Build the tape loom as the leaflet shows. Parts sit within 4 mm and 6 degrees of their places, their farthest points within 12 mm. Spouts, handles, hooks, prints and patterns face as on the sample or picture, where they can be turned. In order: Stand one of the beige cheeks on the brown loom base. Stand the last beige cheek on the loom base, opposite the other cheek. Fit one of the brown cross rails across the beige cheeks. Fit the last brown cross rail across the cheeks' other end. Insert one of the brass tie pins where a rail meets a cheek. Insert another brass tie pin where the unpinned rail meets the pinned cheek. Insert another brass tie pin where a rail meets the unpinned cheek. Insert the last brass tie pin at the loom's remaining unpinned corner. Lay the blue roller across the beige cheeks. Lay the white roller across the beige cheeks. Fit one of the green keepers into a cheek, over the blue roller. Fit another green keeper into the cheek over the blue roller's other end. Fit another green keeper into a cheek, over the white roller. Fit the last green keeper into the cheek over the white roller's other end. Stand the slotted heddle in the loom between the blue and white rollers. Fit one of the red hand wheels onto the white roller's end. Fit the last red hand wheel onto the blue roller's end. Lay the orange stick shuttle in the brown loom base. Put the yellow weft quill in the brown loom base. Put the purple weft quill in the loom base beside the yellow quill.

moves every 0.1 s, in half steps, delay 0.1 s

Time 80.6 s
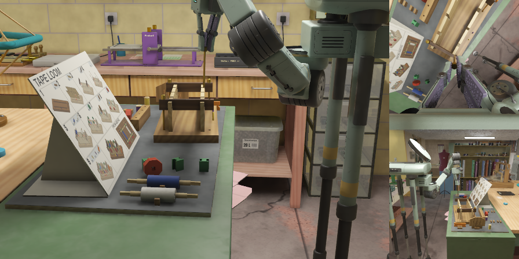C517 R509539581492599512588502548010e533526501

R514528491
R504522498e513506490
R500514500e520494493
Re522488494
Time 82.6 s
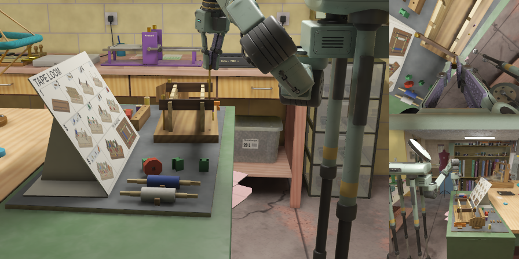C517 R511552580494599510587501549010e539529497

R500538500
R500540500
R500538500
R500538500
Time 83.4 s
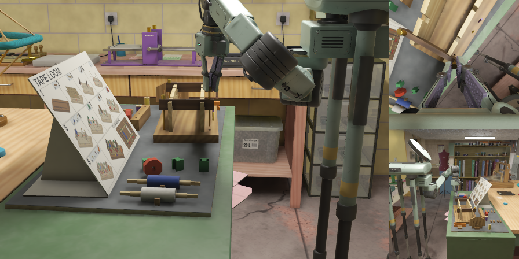C517 R511568580494599510587500549010e539537493

R500530500
R500520500
R500512500
R500506500
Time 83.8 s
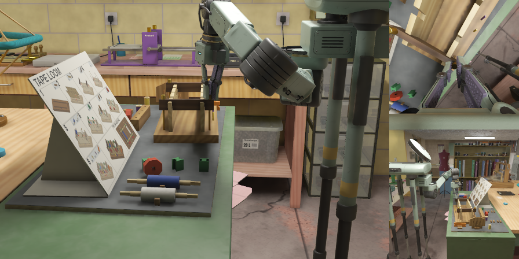C517 R511573580494599510587501549010e539540492

hold
hold
R500504500
R500500500500500500515
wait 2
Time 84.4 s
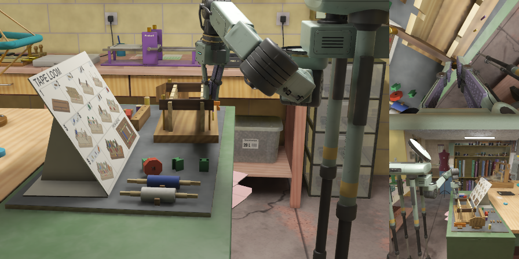C517 R511573580494599510587501549012e540540492

hold
hold
hold
R500498500
R500488500
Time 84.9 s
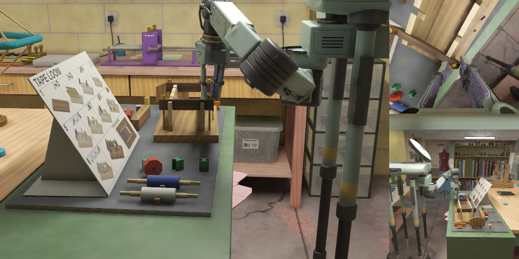C517 R511573580494599510587501549025e540540492

R500474497
R497464490500498500500
R494462478500496500500
R484472451498490499500e546488485
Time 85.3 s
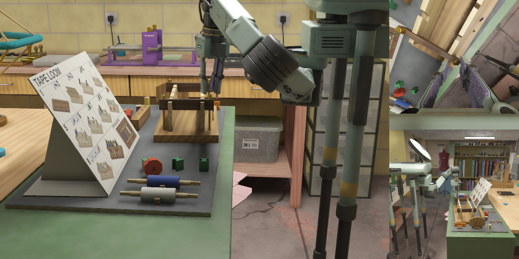C517 R510568579494599510587501550025e540538492

R476486425498482499500e575490476
R472504410500474497500e583504472
R470516403498468496513e590496480
R470522400498466496500e581498485
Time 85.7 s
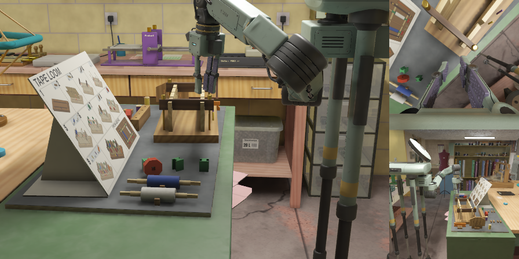C517 R506566563494599509579499562025e553537488

R470522400497466498500e561508488
R468524402497468498500e550512490
R470524403495468496500e554486501
R470524403495468496500e548482503
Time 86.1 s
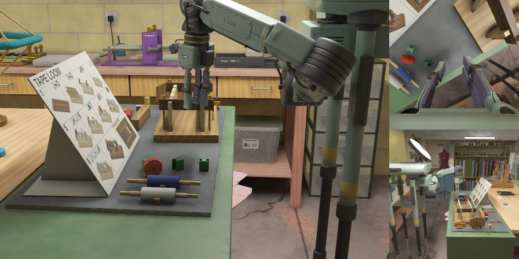C517 R499571542495600506561498579038e568539485

R470524400497466498500e532494501
R468524402497466498500
R468524402497468498500
R470524403497468498500
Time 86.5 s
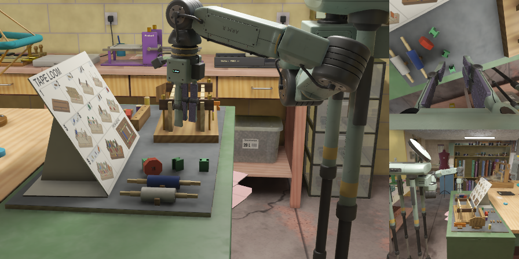C517 R493576520497600503540498592038e575537485

R470526403497468498500
R469532405495468496500
R470536410494470498500
R475538426496478499500
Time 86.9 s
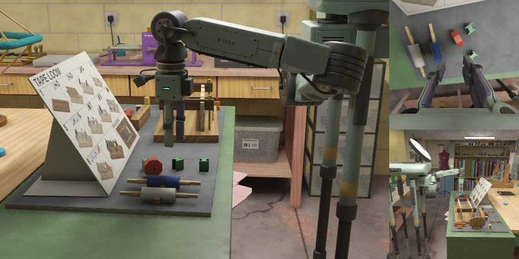C517 R487582500500600501517499598038e574539484

R481540446497486500500
R487540468
R494534485
R496524495
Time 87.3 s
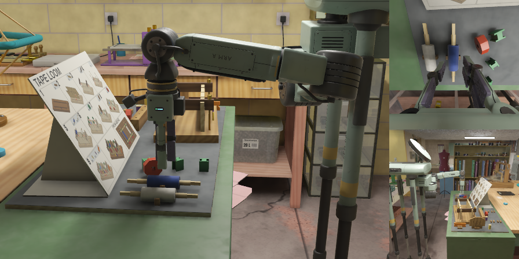C517 R483590490500600500509500600038e572543483

R498512499
R499506502500500500500
hold
R500500500
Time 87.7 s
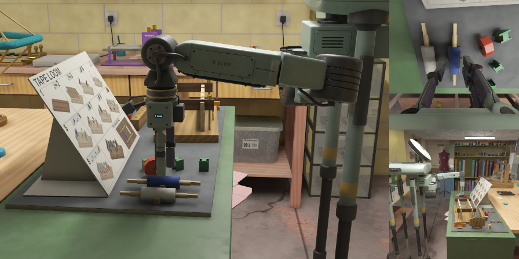C517 R483593489500600500509500600038e572545483

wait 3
R500508500
R500520503
R499528502
R500530500
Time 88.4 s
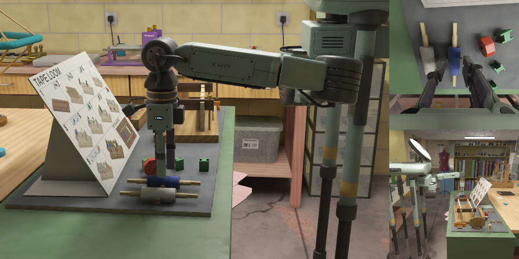C517 R483595489500600500509500600038e573546483

R500524500
R500516500
R500508500
hold
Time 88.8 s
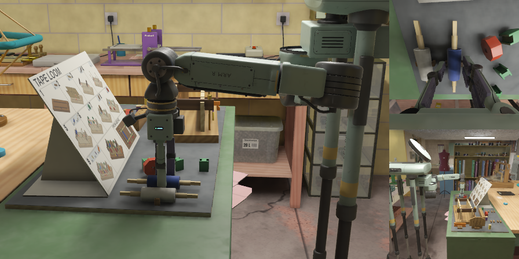C517 R483600489500600500509500600038e573548482

R500504500500500500490
R500504500500500500490
R500504500500500500490
R498504499500500500486
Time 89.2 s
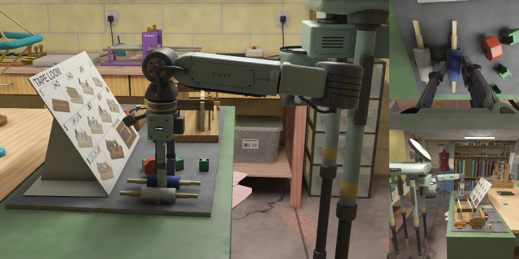C517 R483600489500600500509500600031e573548482

R500504500
hold
hold
hold
